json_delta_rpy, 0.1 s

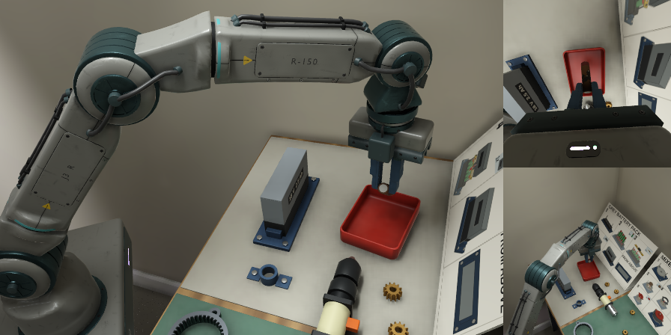R 657 -75 104, 0 0 -100, 70 -72 0, 17. Camera 385 -561 604, 10 77 -63, 97 -23 -13

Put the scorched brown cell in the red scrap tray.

{"arm": {"position": {"x": -0.1, "y": 0.6, "z": -5.7}, "grip": 0.10}}
